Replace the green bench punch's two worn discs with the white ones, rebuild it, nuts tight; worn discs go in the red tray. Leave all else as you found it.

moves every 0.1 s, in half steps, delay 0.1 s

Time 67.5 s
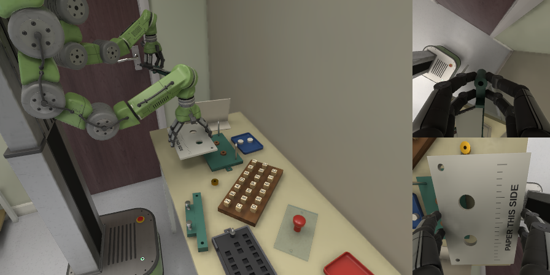C534 R474649465501600501406501465126t518422644i518577644m482577644r482422644e405606426 L424625606500600500567500575011t519513645i518486645m482486645r482513646e386581542

R432560461
R457572476
R481574488
R493570494
R499552498
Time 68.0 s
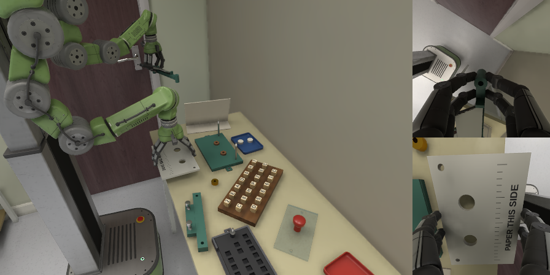C534 R461666458500600500406500465126t518422644i518577644m482577644r482422644e394611420 L424625606500600500567500575011t519513645i518486645m482486645r482513646e386581542

R497536499
R497522499
R497514497t500519506m500474507
R499506496
R499500498
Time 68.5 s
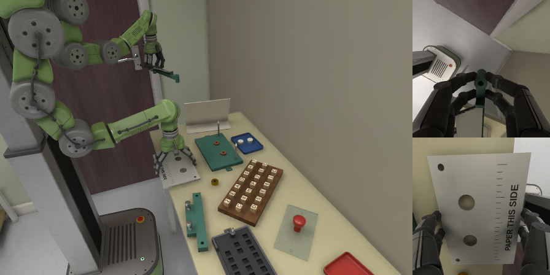C534 R461675458500600500406500466126t518422644i518577644m482577644r482422644e394612420 L424625606500600500567500575011t519513645i518486645m482486645r482513646e386581542

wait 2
R499500498t500514505i500480506m500481506r500522507
Rt500505502i500494503m500494503r500507503
Rt500499500i500501500m500501500r500499500
R497498497t500499499i500501499m500501499r500499499
R499494496t500498499i500501499m500501499r500498499
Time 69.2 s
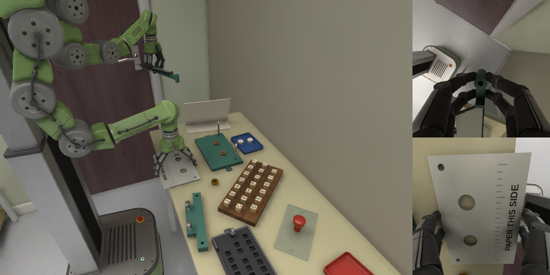C534 R461675458500600500406500466126t518421644i518579644m482579644r482421644e394612420 L424625606500600500567500575011t519513645i518486645m482486645r482513646e386581542

R499490498t500498498i500502498m500502498r500498498
R499484498t500494496i500505496m500505496r500495496
R497476499t500495497i500505497m500505497r500496497
R497470497t500497498r500497499
R497468497r500499500
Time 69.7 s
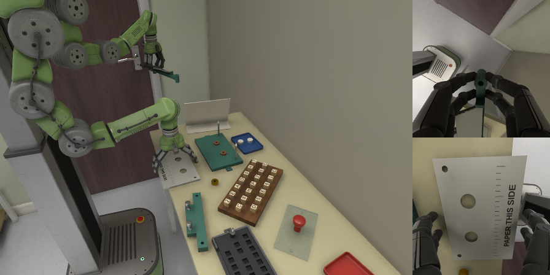C534 R461671458500600500406500466126t518415640i518583641m482583641r482417640e394611420 L425625606500600500567500575011t519513645i518486645m482486645r482513646e386581542

R499478498
Lt500472484r500455464
hold
hold
Rt500501501m500499500
Rt500504503i500497502m500497502r500503502
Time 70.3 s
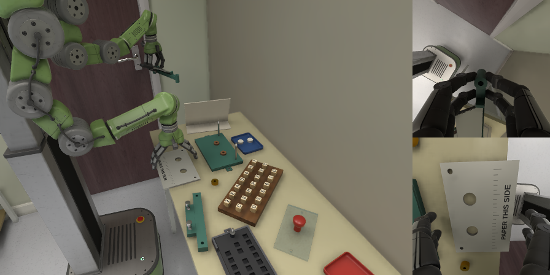C534 R461667458500600500406500466126t518415640i518585640m482585640r482416640e394611420 L425625606500600500567500575011t519513645i518486645m482486645r482513646e386581542

Rt500507505i500493505m500493505r500507505
Rt500509506i500491506m500491506r500509506
Rt500508504i500492505m500492505r500508505
hold
hold
